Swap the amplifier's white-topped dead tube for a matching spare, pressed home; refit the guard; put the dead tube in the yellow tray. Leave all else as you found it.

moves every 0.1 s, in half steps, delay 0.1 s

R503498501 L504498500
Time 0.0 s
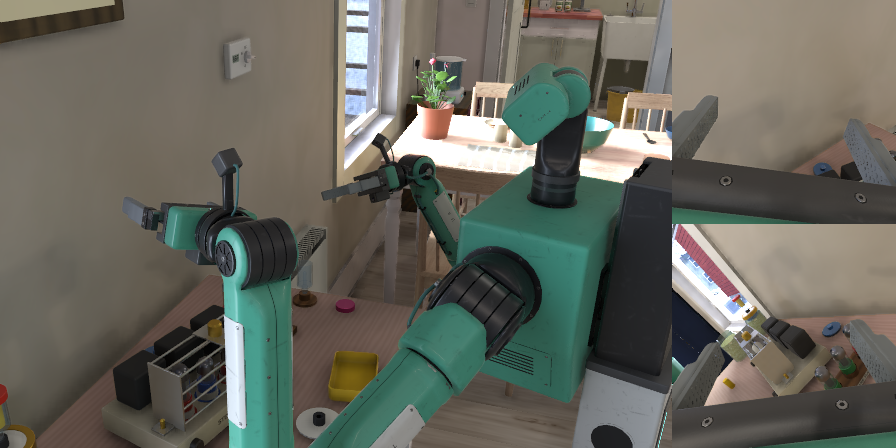C523 R499635594415507448455542579110e597708628 L443591465438507578576527558110e483678409

R503494501 L504492500
R503482501e500484500 L503480501e500484500
R504466500e501466497 L503464501e501468502
R504452500e498454501 L504452500e500456500
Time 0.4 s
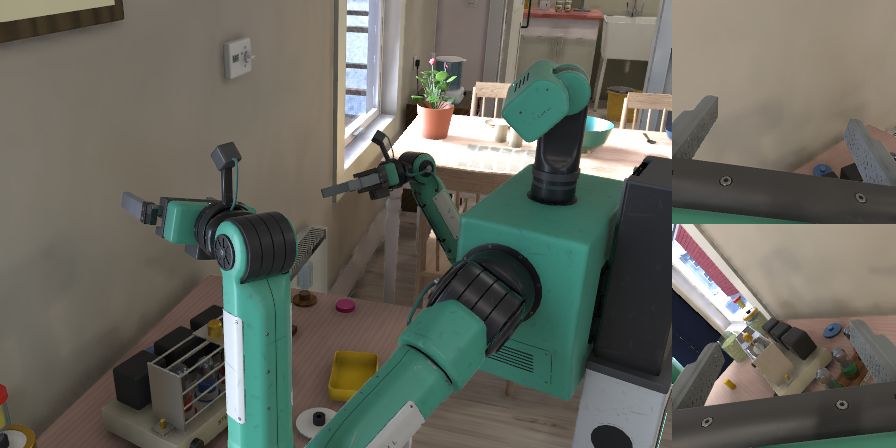C523 R499631594415507448455542579110e597705628 L443587465438507578577527558110e483674409

R504444498e491450506 L506444500e498448494
R502448499e493452505 L504448500e498450494
R503458501e500460500 L503458501e500460500
R503462501e501462497 L503460501e501462502
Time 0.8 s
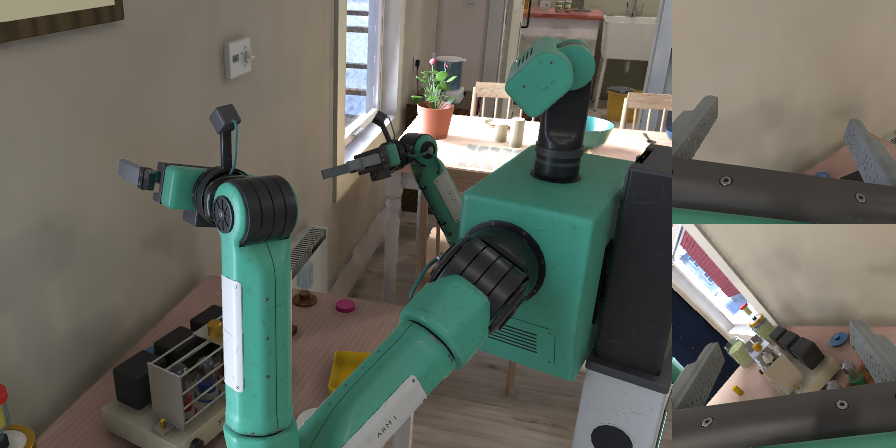C523 R499621594415507448455542579110e595696629 L443578465438507578577527558110e483665408

R503458501e499460498 L504456500e500460500
R504460500e503462497 L504460500e501464502
R504472500e510468492 L504472500e504476509
L503488501
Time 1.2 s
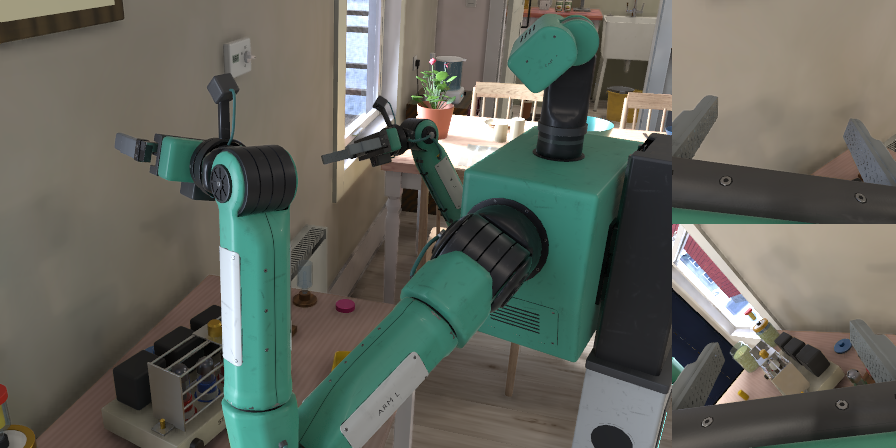C523 R499612594415507448455542579110e597686628 L443569465438507578577527558110e483656409

L503496501
hold
hold
hold
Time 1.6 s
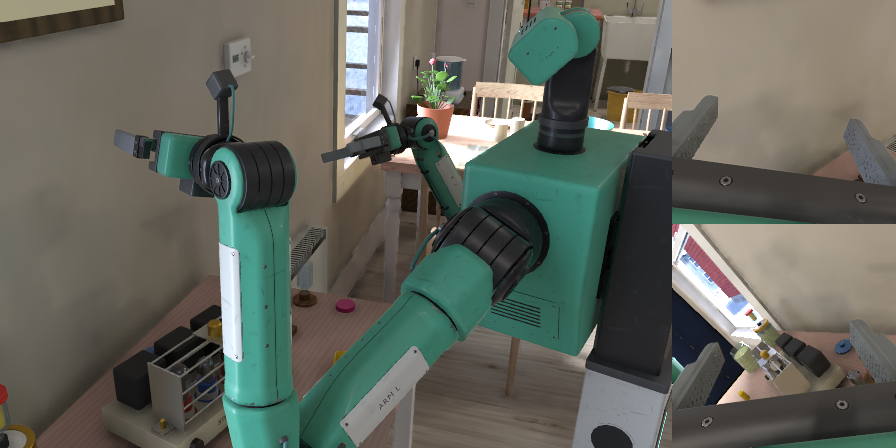C523 R499612594415507448455543579110e597686628 L443569465438507578577527558110e483656409

R504496500 B500500501
B498498507
B495494518
B492491530
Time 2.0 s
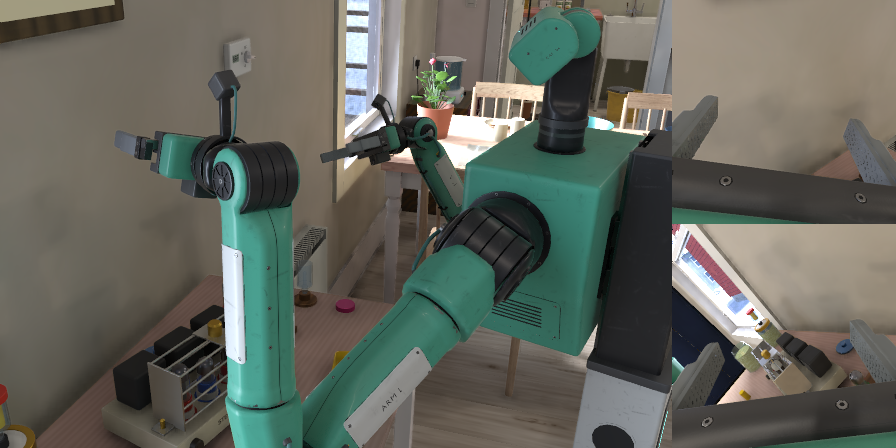C523 R499612593416508446454543578110e596686628 L444569463437507577576527560110e485656409

B489487541
B486484552
B483481560
B482479567
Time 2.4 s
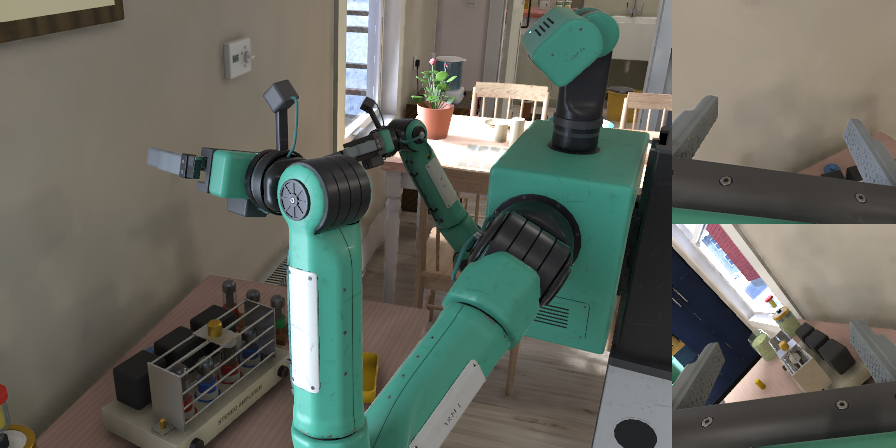C523 R496612581424507435444542571110e589686628 L460569444427507568567527569110e504655397

B481478572
B480477577
B480476577
B481476576
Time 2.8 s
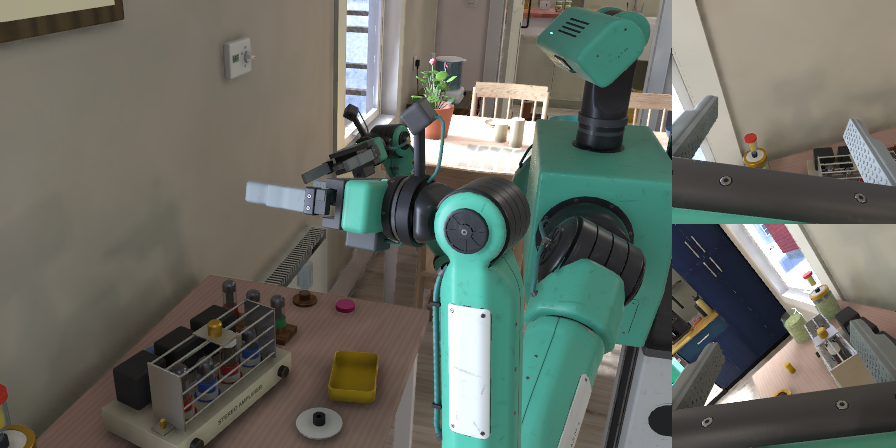C523 R495612556443507418428542555110e571686626 L494569415412507547547527584110e553656380

B481477572
B482479568
B484482560
B486484553
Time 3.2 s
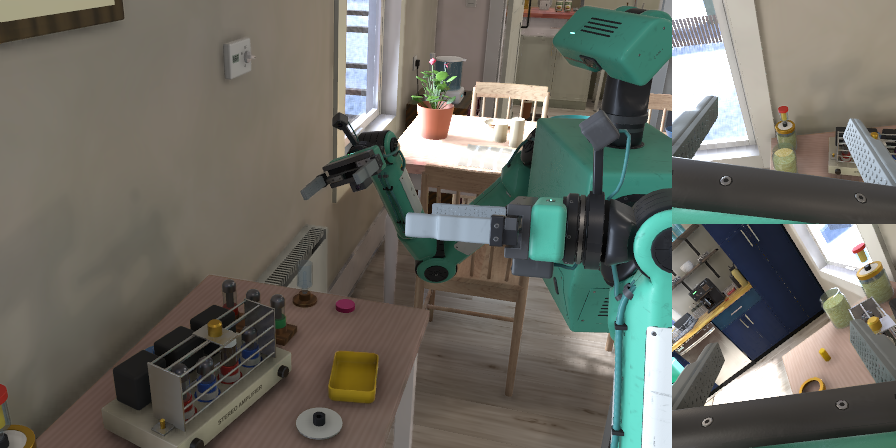C523 R499612538461507408418542539110e559686621 L527569400404507528529527592110e591656377

B488487543
B491490532
B495494520
L501498502
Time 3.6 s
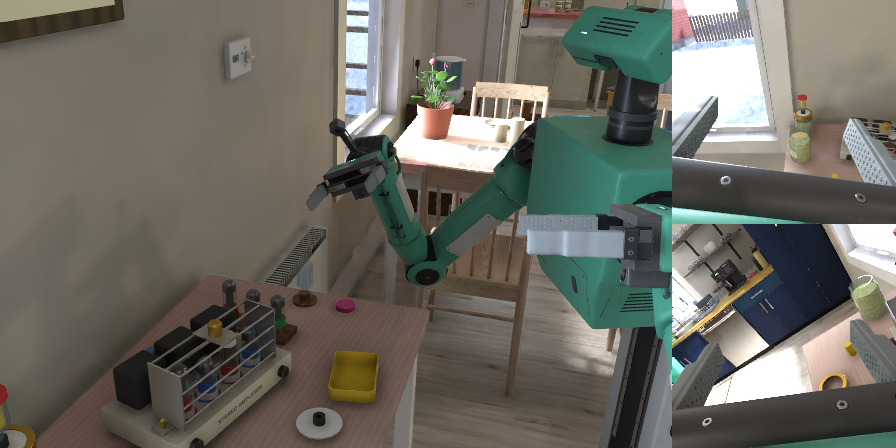C523 R502612529470507405415542530110e554686618 L543569394402507519520527594110e608656378

hold
hold
hold
hold
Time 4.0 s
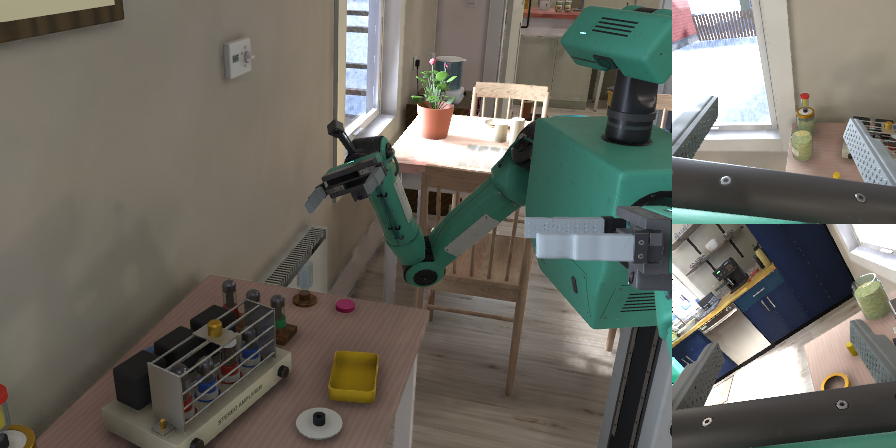C523 R501612528470507405415543530110e553686618 L544569394402507518519527594110e611656378

hold
hold
hold
R496502500504502498460
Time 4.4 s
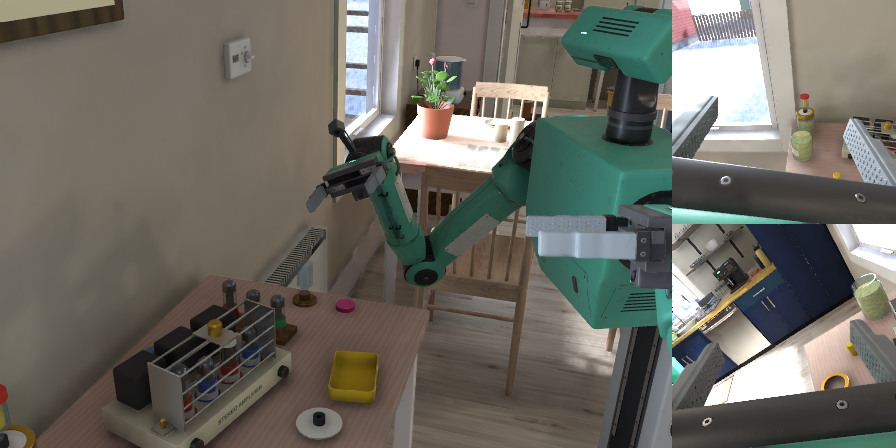C523 R502612529470507405415542530110e553686618 L544569394402507518519527594110e611656378

R488506496507506495460
R475514491511510491460
R464522486519514488468
R458528482523516486500
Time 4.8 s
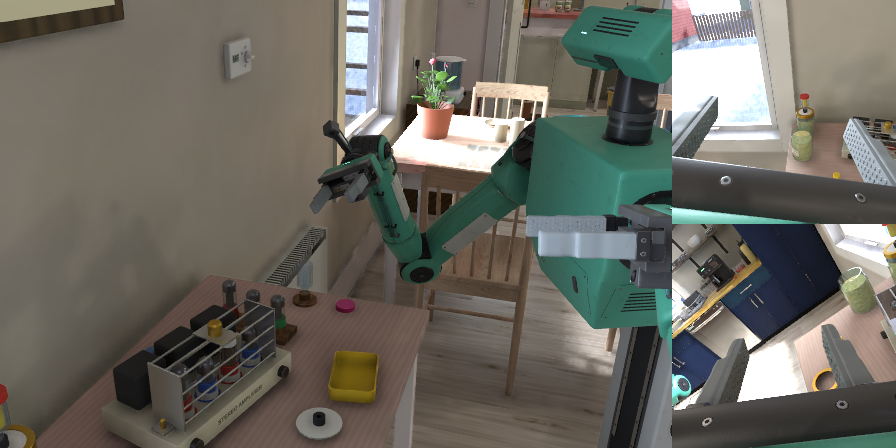C523 R497615527466516407419544538054e551684618 L544569394402507518519527594110e611656378

R454530482524518484500
R451532481526520483500
R451532481527520482500
R452530483526518483500
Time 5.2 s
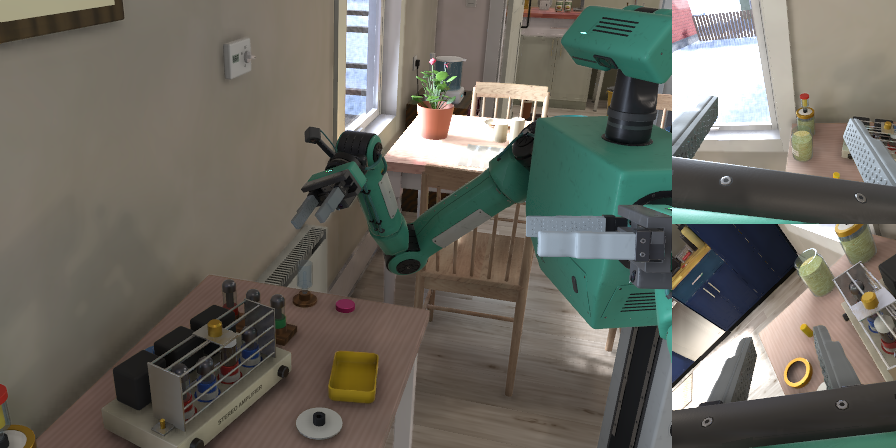C523 R485623521456540420432543559050e539675614 L544569394402507518519527594110e611656378

R453530485526518483500
R455530484526520483500e459464463
R455530484526520483500
R456528483526518483500
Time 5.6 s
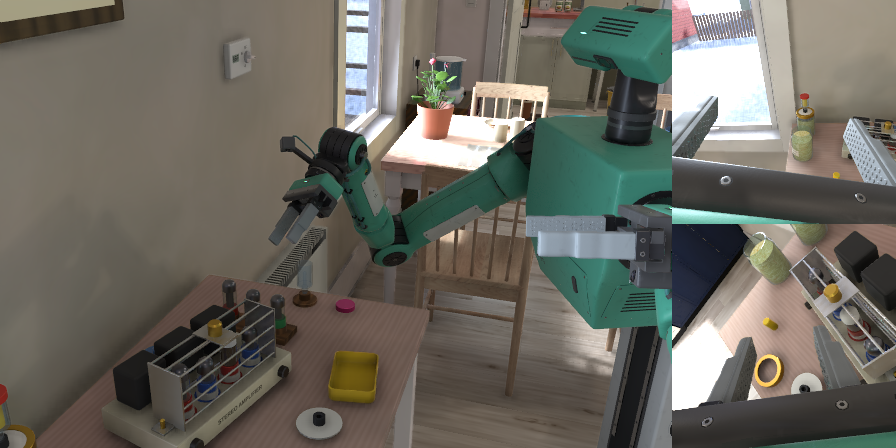C523 R476629517452558434445538574050e532668609 L544569394402507518519527594110e611656378

R455528484526518483500
R455528484526518483500
R455528484526520483500e464446465
R457528485526518485500e463436472
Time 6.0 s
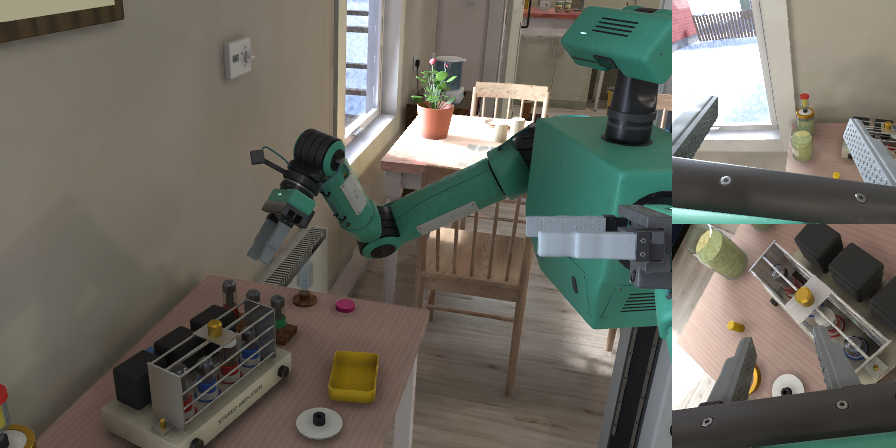C523 R464637512453577457463526589050e522656598 L544569394402507518519527594110e611655378

R457526485526518485500e463428474
R459526484526518483500e463418472
R459526484524520484500e467418466
R461524488522518485500e477436453
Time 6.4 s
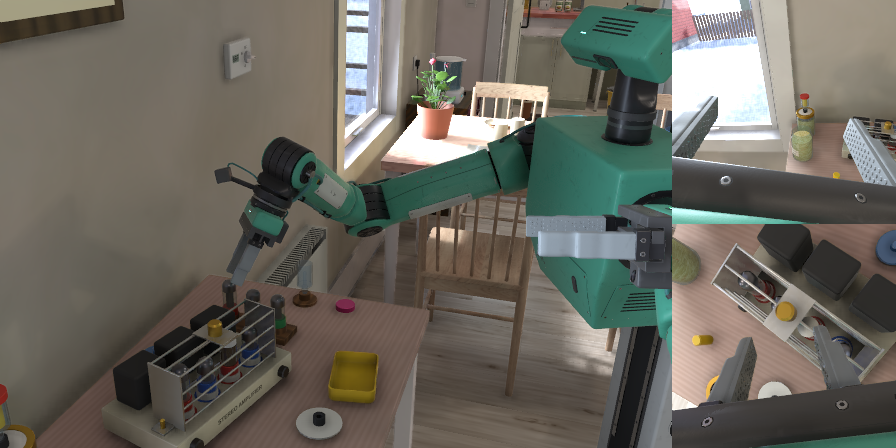C523 R454643508458589481478511597050e515639592 L544569394402507518519527594110e611656378

R467518488521514487500
R477514490516510491500
R488506496509506494500e494472474
R496502502503504497500
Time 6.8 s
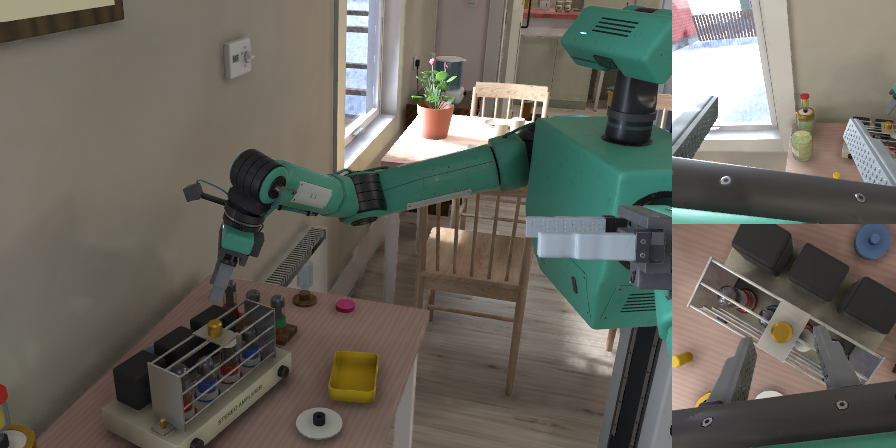C523 R449647505463593495487500599050e513632584 L544569394402507518519527594110e611655378

hold
hold
hold
hold
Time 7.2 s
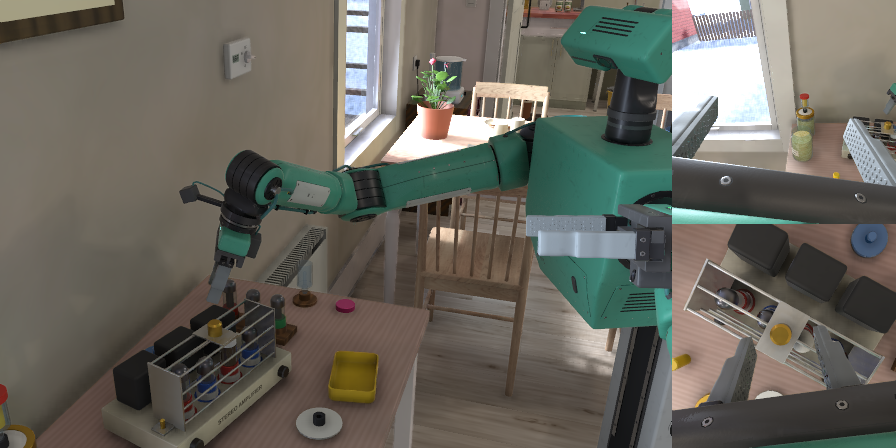C523 R448647506464593496488500599050e513630583 L544569394402507518519527594110e611655378

hold
hold
R503496503
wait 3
R503508501
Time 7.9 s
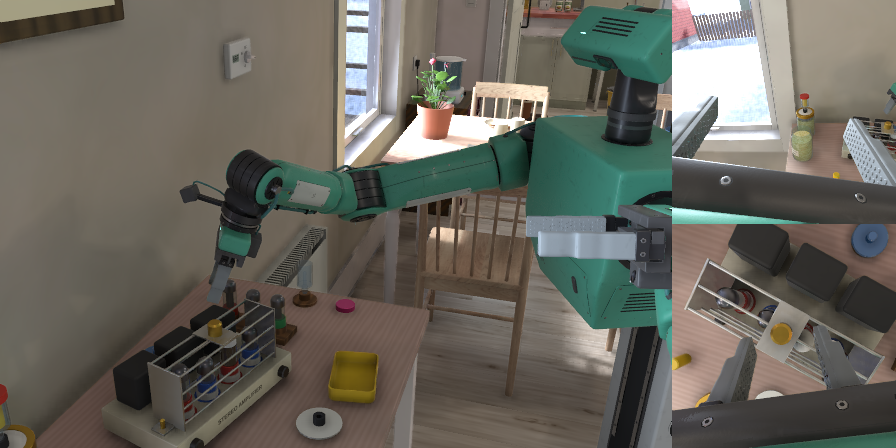C523 R449647505464593496488500599050e513630583 L544569394402507518519527594110e611655378

R501522497
R500542494
R499552492
R501550497
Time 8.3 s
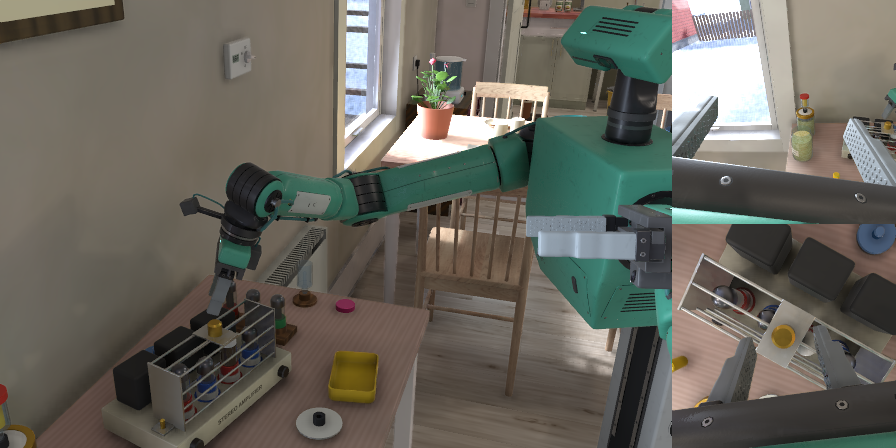C523 R448653504464593496488500599050e513633583 L544569394402507518519527594110e611655378

R503542501
R503530503
R503522501
R501512502
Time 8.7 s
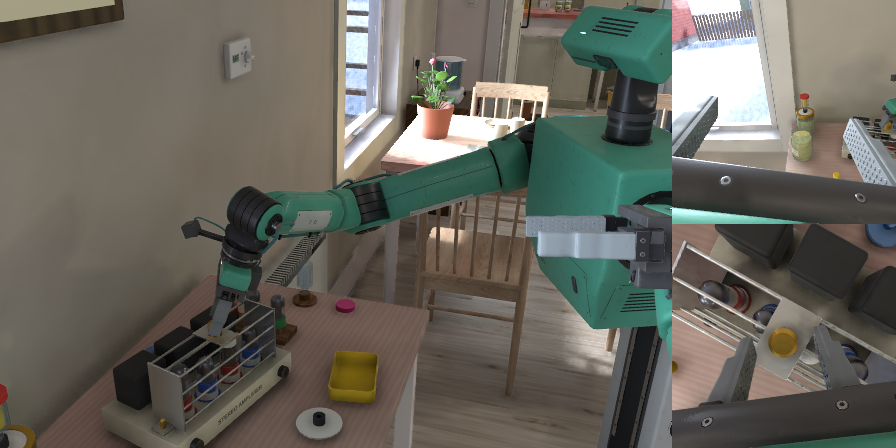C523 R448663504464593496488500599050e515638583 L544569394402507518519527594110e611655378

hold
hold
R503496503500500500460
R503496503500500500460
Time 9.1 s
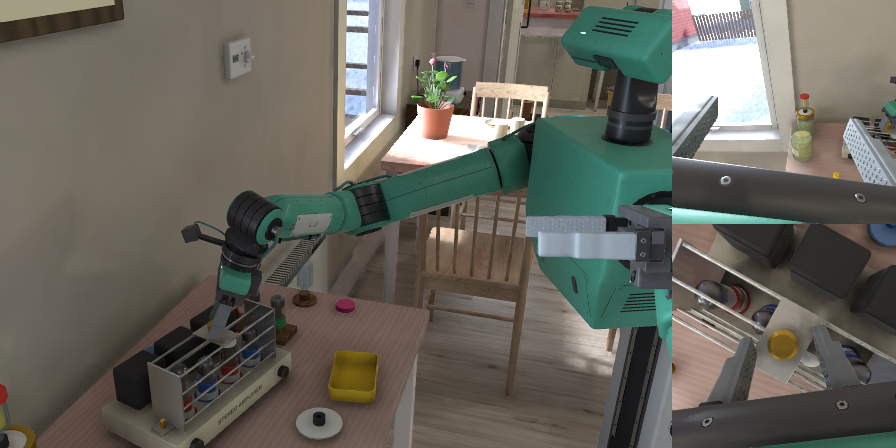C523 R448663504464593496488500599047e515638583 L544569394402507518519527594110e611655378

R501498502500500500464
R501498502
R503496503
R503486503
R501470502
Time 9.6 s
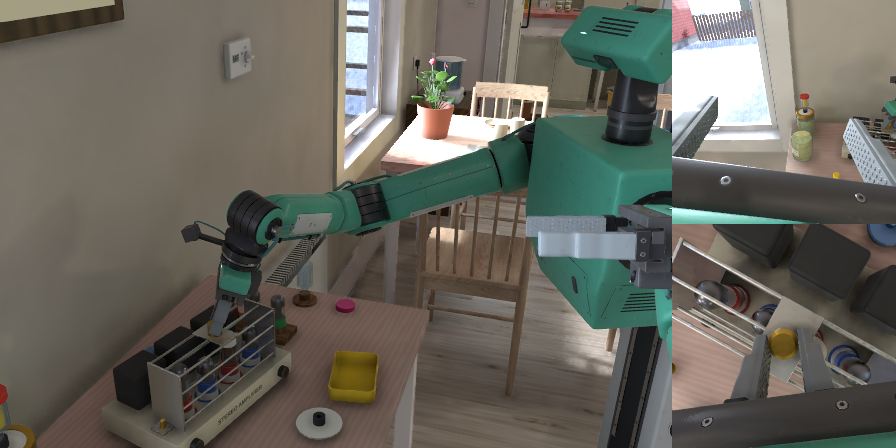C523 R448663504464593496488500599024e515638583 L544569394402507518519527594110e611655378

R503450501
R504434500499500503500
R503414501
R502400504501498502500 L502498506500500500460
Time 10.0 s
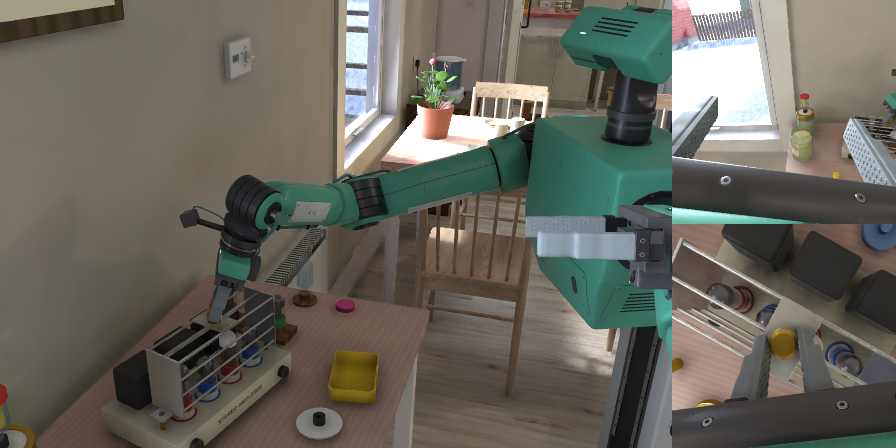C523 R448655504464593496488500599024e514633583 L544569394402507518519527594110e611655378

R499398518500496500500e490448491 L496504512499500498460
R495410536498494501500 L489514522500500496460
R487448568498494501500 L475526538500498489460
R480488594499494503500 L460538555498498486474
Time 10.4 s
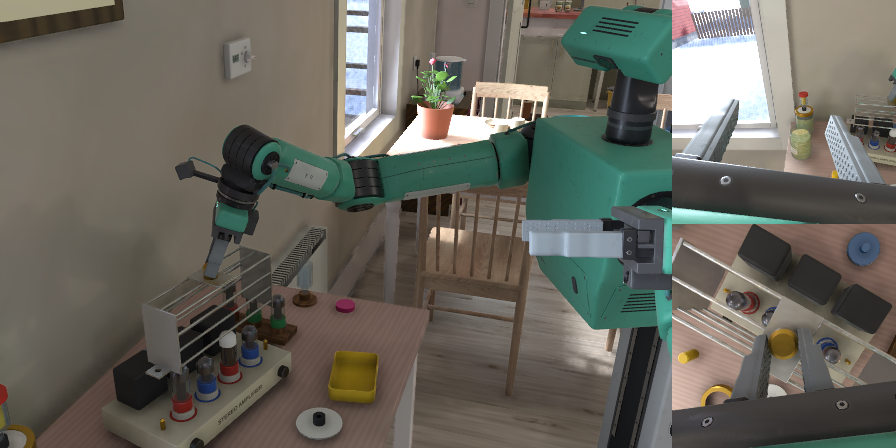C523 R447633509464593494484500599024e511622586 L542571397402510518520526594058e611655378

R478508606 L453548569498498484500
R478512606500496500500 L448554573499498481500
R479514603502496499500 L449556571501498480500
R481514601500496500500e516520565 L451554570501498480500
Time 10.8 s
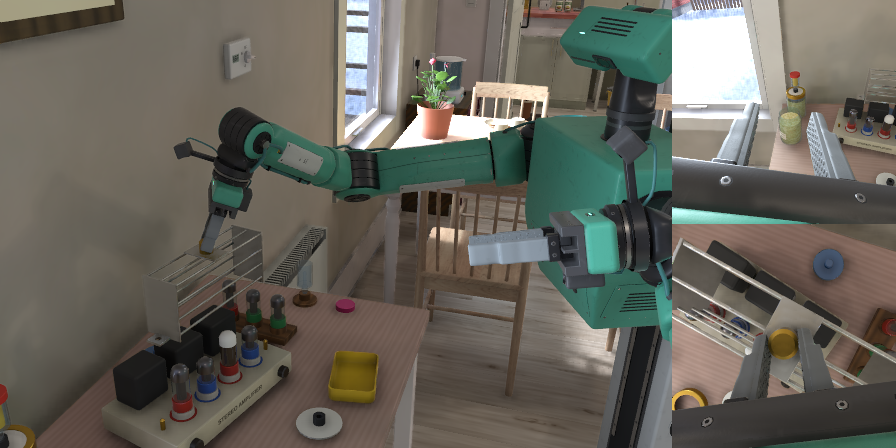C523 R442635528464593493481500598024e512625599 L531581409404521516522525594043e613653377

R479514603500496500500 L450554572499498481500e494454479
R478514606500496500500 L448554573499498481500e482446482
R478514606501496502500 L448554573498500479500e464446486
R481514603501496502500 L451554570500500478500e438464502
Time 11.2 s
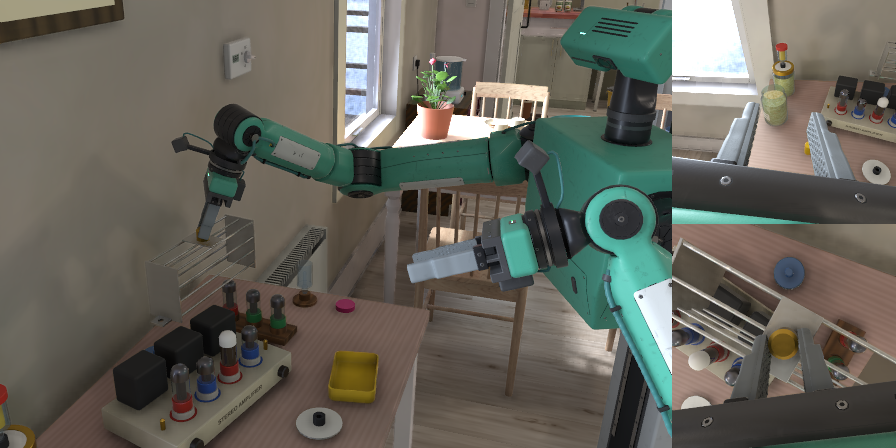C523 R436639550465593492477500597024e515628614 L519593424408535515523521595043e612644373

R481512603500496500500 L450554568501498480500e412492518
R478512604500496500500 L447554571499498481500
R479516603500496500500 L448554573499498481500
R481520603 L450554572501498480500
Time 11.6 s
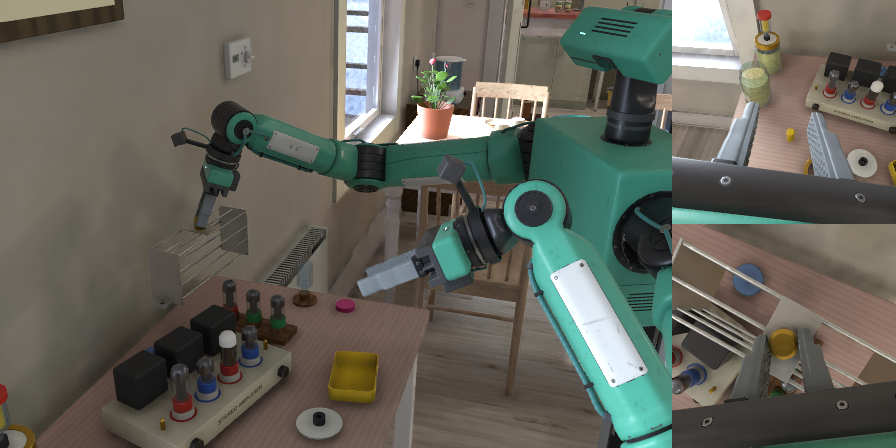C523 R430643572465593491474500596024e520630627 L507606439414549514526518595043e595640375

R484538588501496502500 L451554570501498480500
R486558573501494502500 L451554570499498481500
R492580544500494500500 L449554571499498481500
R499590518500496500500 L449554571501498480500
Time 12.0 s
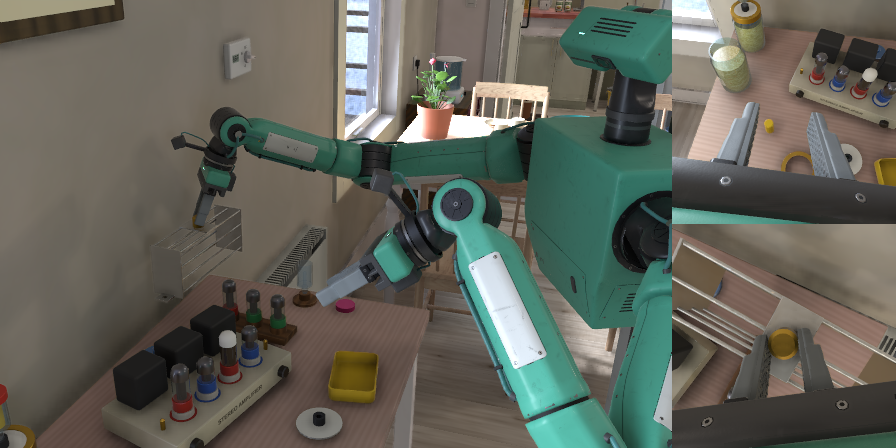C523 R425652591465593490470500595024e524632635 L495618455422561513526514595043e575644387

R503580503 L451552570501498480500
R504560500500498500500 L450552568499498481500
R504540500 L451552570499498481500
R504528498 L451554570501498480500
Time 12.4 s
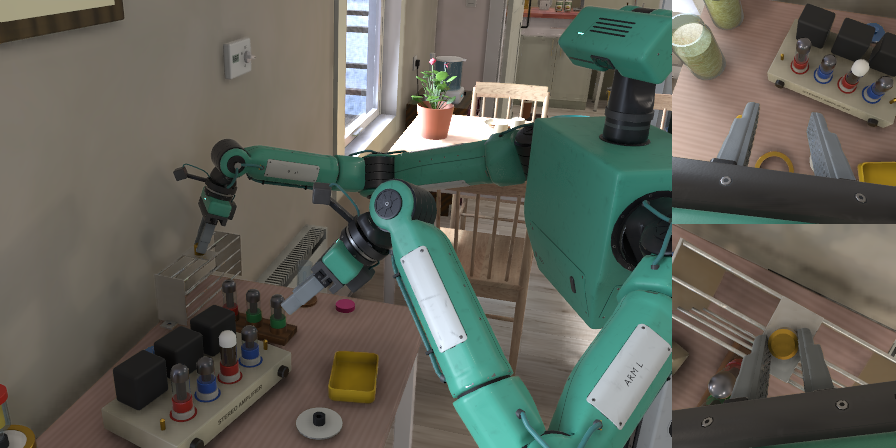C523 R425672594466593488468500595024e528640637 L481632472434574511527510596043e556647405

R504520498 L453552569501498480500
R504514498 L452552567499498481500e456510576
R504504498 L450552568500498483500
R504498498 L451552570501498482500
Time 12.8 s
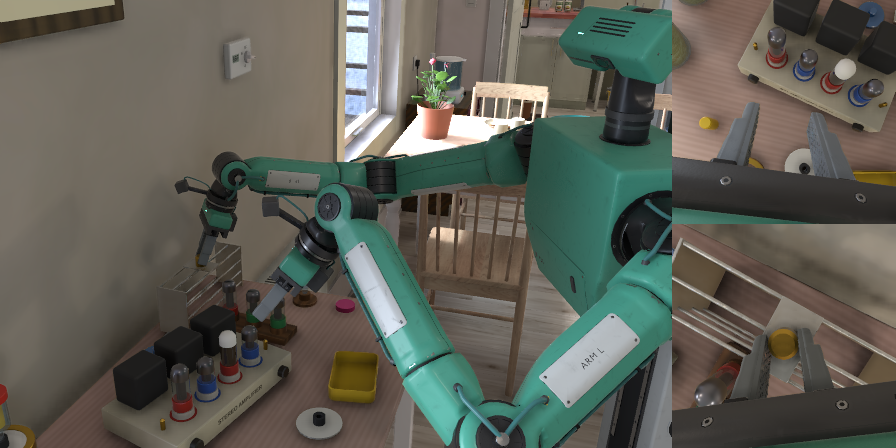C523 R425677594466593488468500595024e528642637 L469644487446583510527506596043e545649421

L451552570501498480500
L452550567499500481500
L455548564500500483500
L460540555501498487500
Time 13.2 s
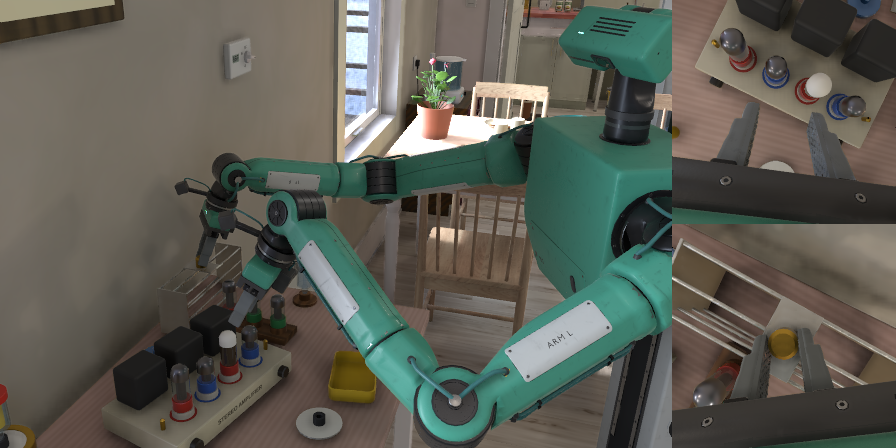C523 R425677594466593489468500595024e528642637 L459655501457590509526503596043e539647434

L471530540503498490500
L484516524501500493500
L495504509501500497500
L500498500
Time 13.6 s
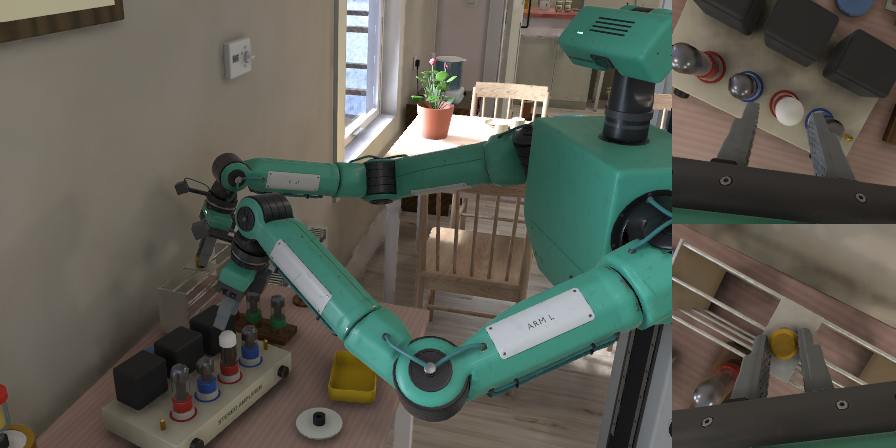C523 R425677594466593488468500595024e528642637 L452662510465593509526501597043e535645445

hold
hold
hold
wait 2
L505496496
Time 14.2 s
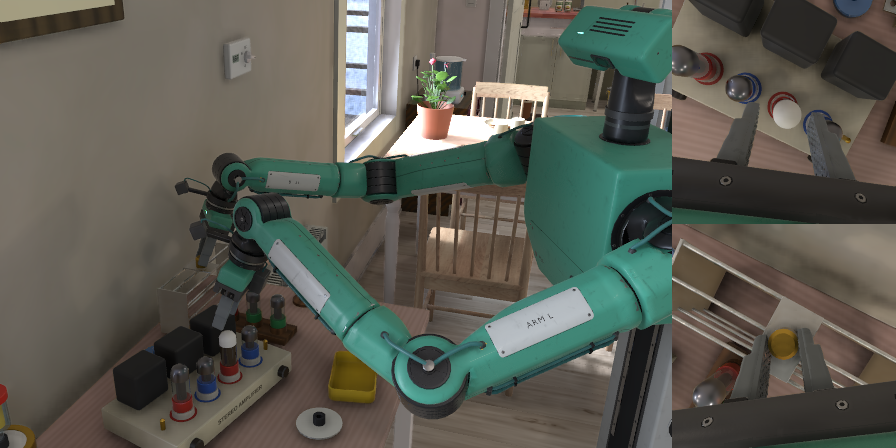C523 R425677594466593488468500595024e529642637 L451662511465593509526500597043e534645446

hold
hold
hold
L504506505
R504498498 L504518509
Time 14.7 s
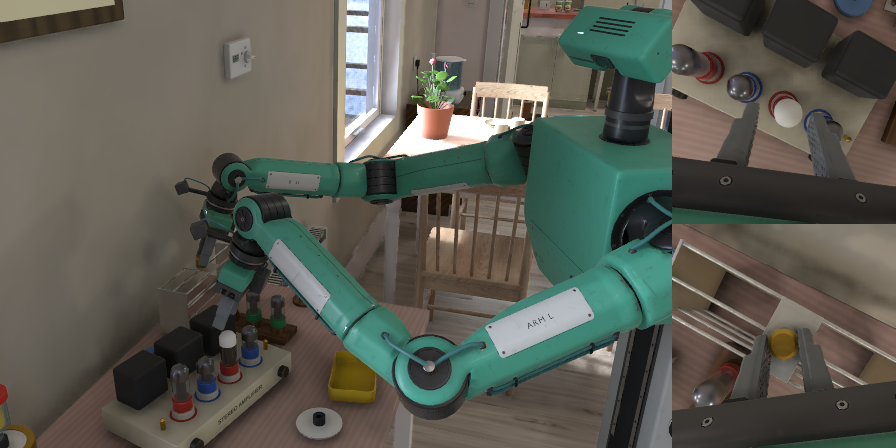C523 R425677594466593488468500595024e529642637 L452662510465593509525500597043e534645445

L504536509
L503550507e510528513
L502550504
L503544501
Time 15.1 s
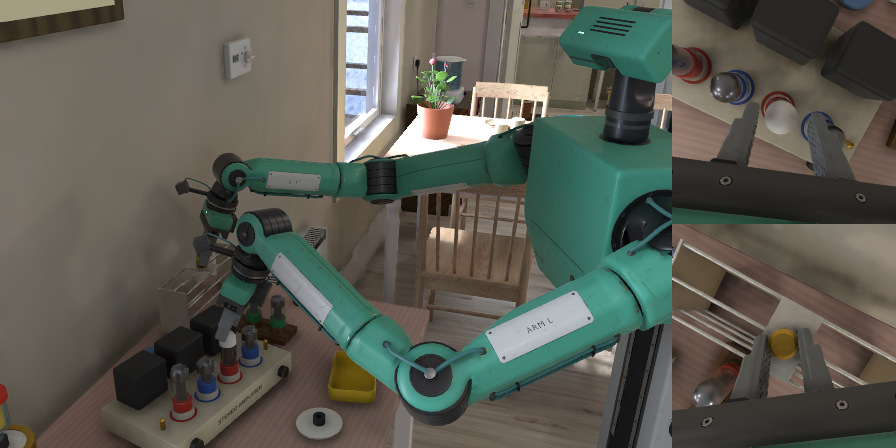C523 R425677594466593488468500595024e529642637 L452673513465593509526500597043e536650447

L501532497
L503524497
hold
hold
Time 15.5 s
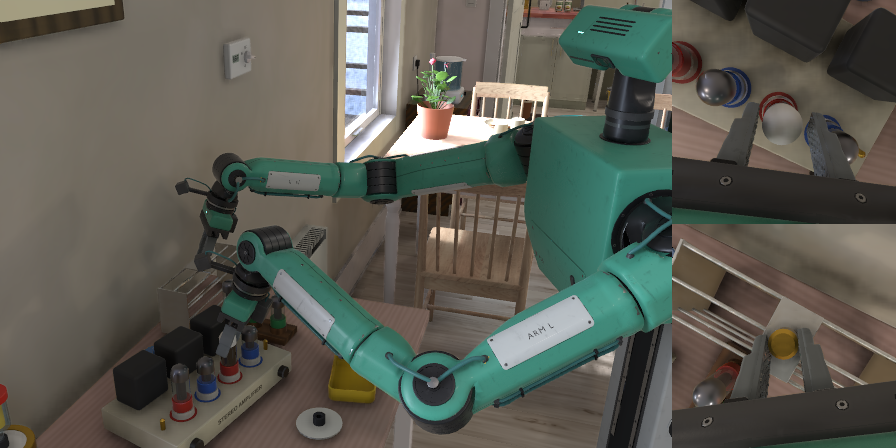C523 R425677594466593488468500595024e529642637 L452678513465593509526500597043e538652447

L502498499
L502498499500500500460
L504498498500500500460
L504498498500500500466
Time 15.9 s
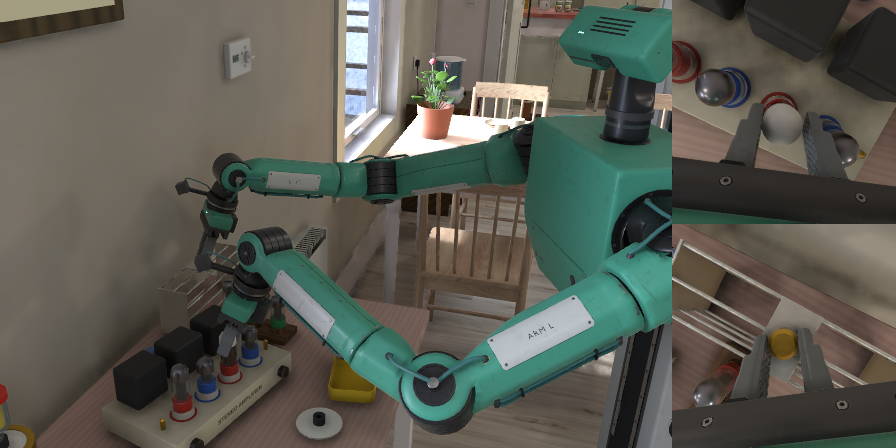C523 R425677594466593488468500595024e529642637 L452678512465593509525500597029e538653447

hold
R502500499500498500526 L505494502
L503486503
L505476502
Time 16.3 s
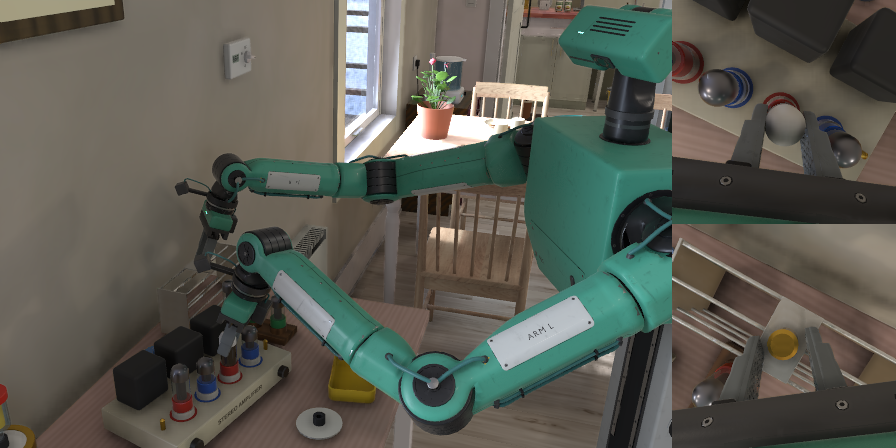C523 R425677594466593488467500594048e529642637 L452678512465593508525501597029e538652447

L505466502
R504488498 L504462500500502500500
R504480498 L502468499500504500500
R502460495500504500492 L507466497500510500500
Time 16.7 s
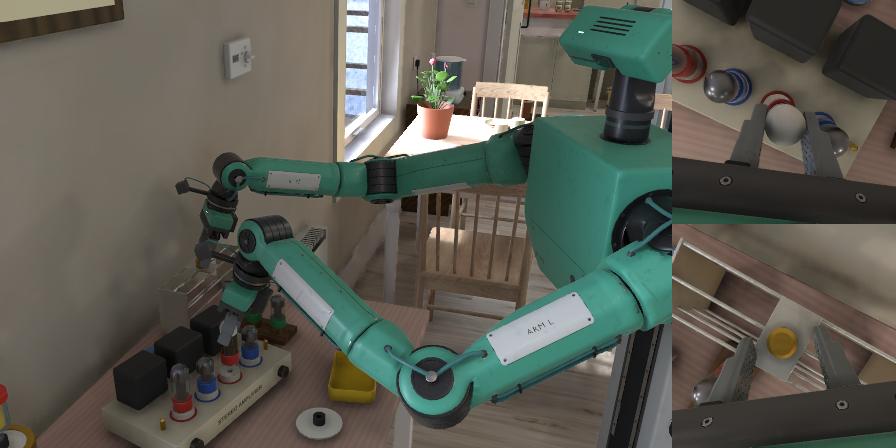C523 R425675594466593488467500594050e529641637 L452671513465593509527501596030e536649447

R506438493500512500500e487484490 L524464495500520500500
R523446478500518500500 L541466490501530502500
R549484450501522497500 L557474487500534500500
R562512436501524497500 L566478486500536500500e516516461
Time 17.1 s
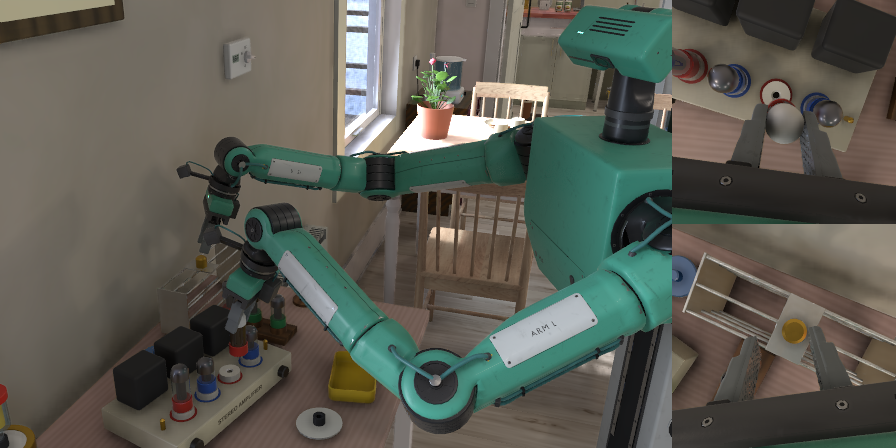C523 R430667589465593492479500598042e528640637 L460665512467593516545501589029e538649440

R560522436499522498500 L568480487502536499500
R549520450500516500500 L568482487502536499500
R532512467502510499500 L568480487499534498500
R518506482 L568480487499534498500
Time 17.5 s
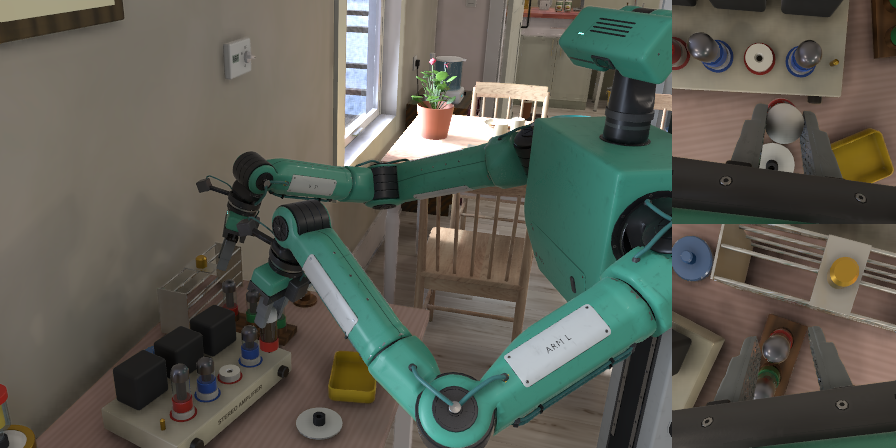C523 R440671579465593497491500600042e530645637 L472661510472593523565501576029e541651433

R508502493499502498500 L568480487500536500500
L570480487500536500500
L568480485499536498500e514488460
L568480485499536498500e512478454
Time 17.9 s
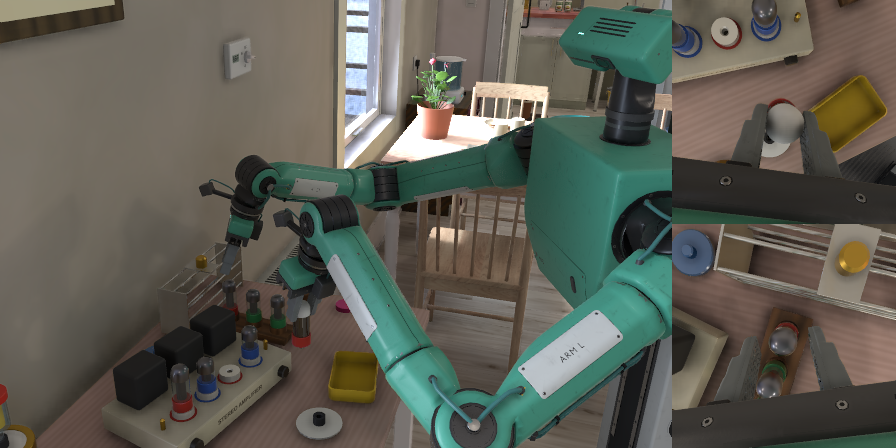C523 R441672578465594497493500600042e530646636 L487657507479593529583501556029e545652425

L570480487500536500500e512478456
L570480487502536499500e513470453
L568478485501536497500e511468459
R504498498 L568480485499534498500
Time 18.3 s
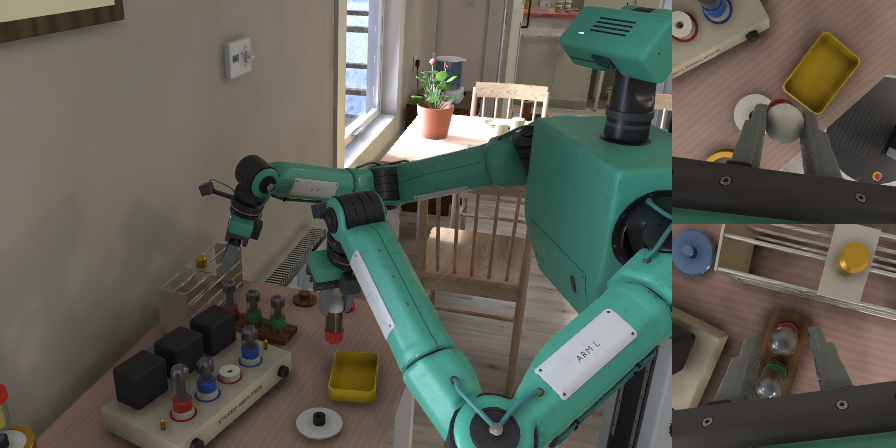C523 R441672578466594497492500600042e530646636 L502653505488593534595501532029e548647415

L562482488500530500500
L549484489500524500500
L534490493499518498500e505488485
L518494497499510498500e501484487
